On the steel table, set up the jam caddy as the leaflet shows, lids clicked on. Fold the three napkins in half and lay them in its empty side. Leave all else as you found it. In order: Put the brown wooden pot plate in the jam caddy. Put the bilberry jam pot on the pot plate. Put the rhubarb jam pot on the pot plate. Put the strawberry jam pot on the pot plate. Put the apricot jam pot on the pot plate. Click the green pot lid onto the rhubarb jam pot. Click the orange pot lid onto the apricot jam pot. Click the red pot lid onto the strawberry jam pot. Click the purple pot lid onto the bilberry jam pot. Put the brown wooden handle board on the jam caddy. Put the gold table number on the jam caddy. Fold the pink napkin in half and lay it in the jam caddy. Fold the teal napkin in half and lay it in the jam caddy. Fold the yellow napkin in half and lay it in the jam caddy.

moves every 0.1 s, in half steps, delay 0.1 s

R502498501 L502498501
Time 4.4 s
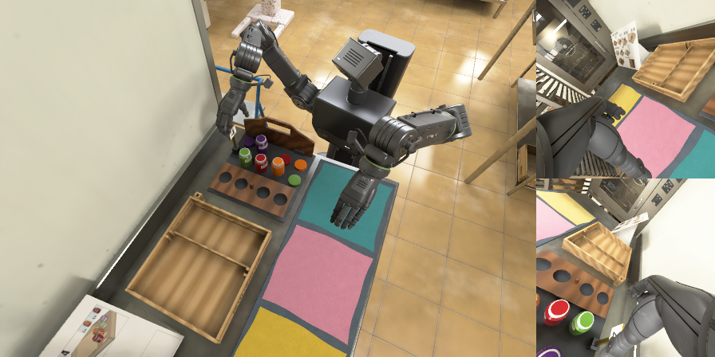C558 R469664403500600500438500421081t513490603i518589604m503590605r489590602l476588586e487647493 L542654324500600500562500579081t513510603i518411604m503410605r489410602l476412586e615642377

R511498499500498500500 L509500498500498500500
R524496496500496500500 L518502497500496500500
R545494494500490500500 L534504491500492500500e524508488
R565492490500486500500 L548504485500490500500e537514481
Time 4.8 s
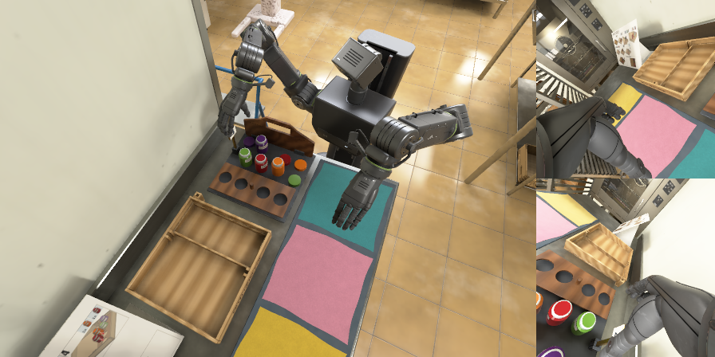C558 R471664403500600500439500421081t513490603i518589604m503590605r489590602l476588586e487647492 L543655324500600500561500580081t513510603i518411604m503410605r489410602l476412586e616642377

R581490488500482500500 L560504480500488500500e544518477
R590488484500480500500 L565506475500486500500e547516482
R594488484500480500500 L570506474500484500500
R598488485500478500500 L570506474500482500500
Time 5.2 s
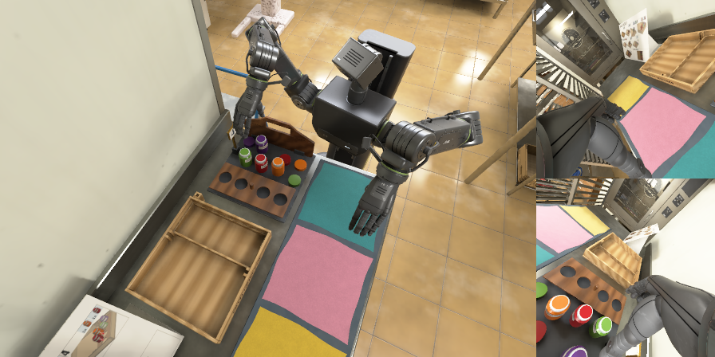C558 R487662400500600500449500414081t513490603i518589604m503590605r489590602l476588586e490644491 L554656319500600500553500585081t513510603i518411604m503410605r489410602l476412586e625645374

R596488484498478499500e526482482 L572506475500482500500
R596488484498478499500 L569508476500484500500
R596488484500480500500 L570506474500484500500e538508505
R598488485500480500500 L569506476500484500500e535506508
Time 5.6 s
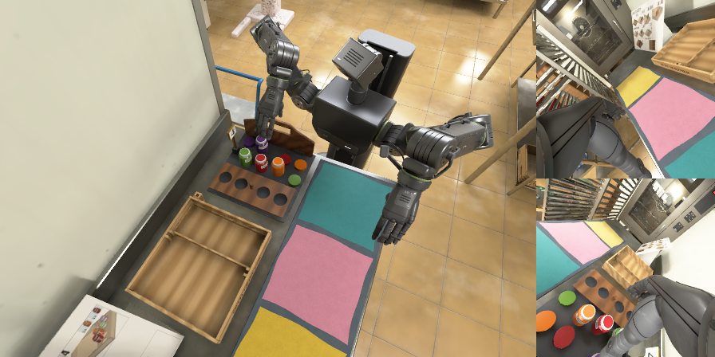C558 R503660397499600500460500408081t513490603i518589604m503590605r489590602l476588586e495641488 L566657315499600500545500589081t513510603i518411604m503410605r489410602l476412586e633647373

R589490486501480498500 L565506477500484500500e531504509
R576490489499482498500 L557506481499486498500e527504506
R559492492499486498500 L544504486499490498500e520504504
R545494494500490500500 L532502490501492498500e514502502
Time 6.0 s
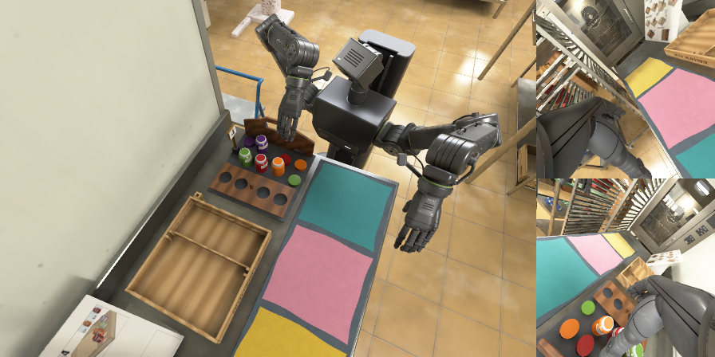C558 R517659394500600500470500404081t513490603i518589604m503590605r489590602l476588586e499639484 L576658311500600500537500593081t513510603i518411604m503410605r489410602l476412586e638648375

R530496498500494500500 L520500495e508502502
hold
R506498502
L501498502
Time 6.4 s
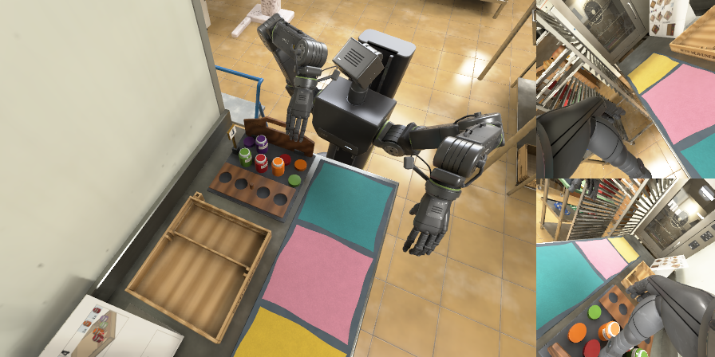C558 R521659393500600500473500404081t513490603i518589604m503590605r489590602l476588586e500638483 L579659310500600501535499594081t513510603i518411604m503410605r489410602l476412586e639648375

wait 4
R499498504 L499498504
hold
L500496506
R501498504
L501498504
hold
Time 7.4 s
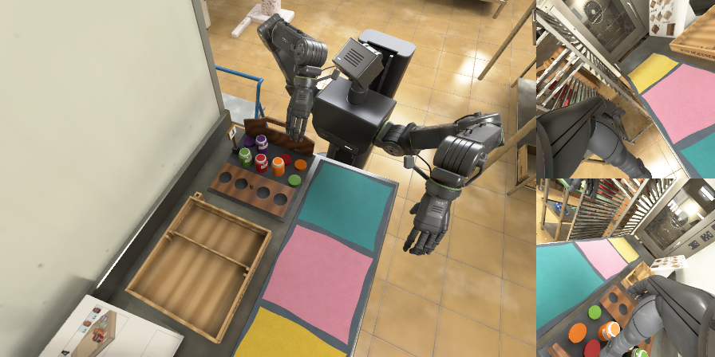C558 R521658393500600500473500404081t513490603i518589604m503590605r489590602l476588586e500638483 L579658310500600501535499594081t513510603i518411604m503410605r489410602l476412586e639648375

hold
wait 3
Re498496501 Le504494501
R499500502
Re495488503 Le509490498
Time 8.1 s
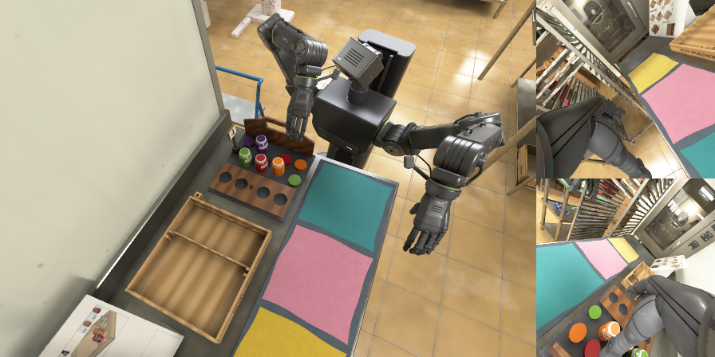C558 R521658394500600500473500404081t513490603i518589604m503590605r489590602l476588586e500637483 L579658310500600501535499594081t513510603i518411604m503410605r489410602l476412586e639647375

Re494486505 Le509488496
Re494482505 L499498502e512486495
R501500504e494480505 Le512486495
Re493478504 Le514486494
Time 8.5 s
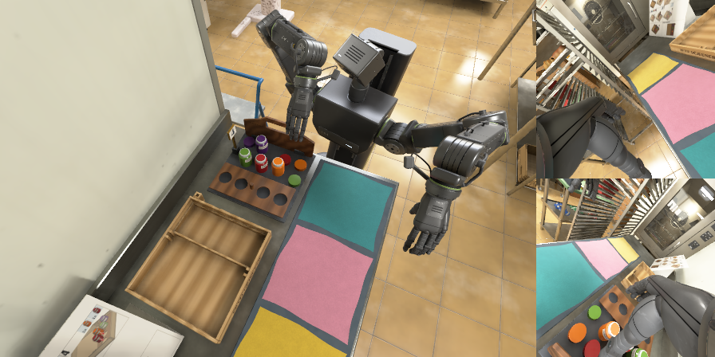C558 R521658393500600500473500404081t513490603i518589604m503590605r489590602l476588586e499634484 L579658310500600501535499594081t513510603i518411604m503410605r489410602l476412586e641645375

Re493476504 Le516484494
Re493474504 Le517482492
R499500502e493470504 Le517482492
Re493468504 Le517480490
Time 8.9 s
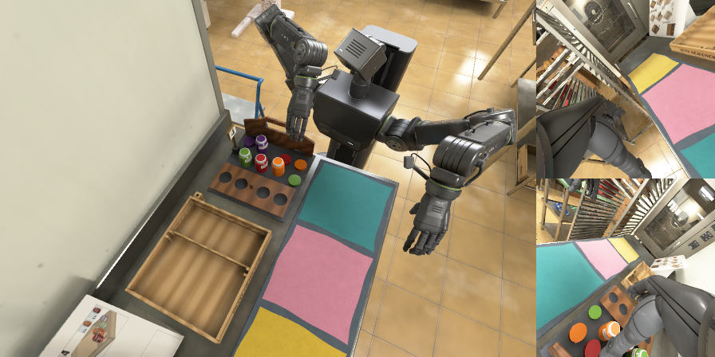C558 R521658394500600500473500404081t513490603i518589604m503590605r489590602l476588586e498630485 L579658310500600501535500594081t513510603i518411604m503410605r489410602l476412586e644642373

Re493466504 L501500502e517478490
Re493464504 Le517478490
Re493462502 Le518478489
Re493458502 Le518476487
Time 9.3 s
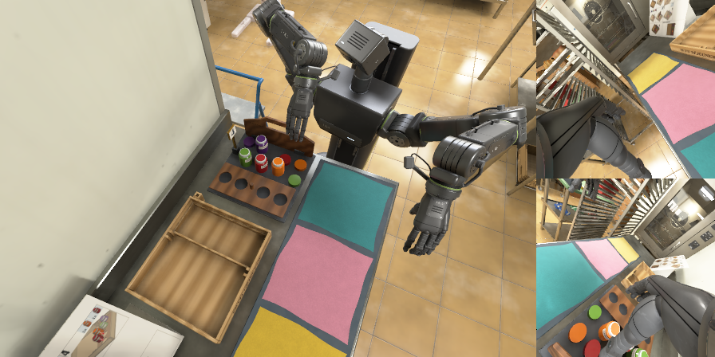C558 R521659393500600500473500404081t513490603i518589604m503590605r489590602l476588586e497624486 L579659310500600501535499594081t513510603i518411604m503410605r489410602l476412586e647638372

Re491456502 Le518476487
Re494454500 Le518474487
Re494452498 Le517474486
Re494450498 Le517474486
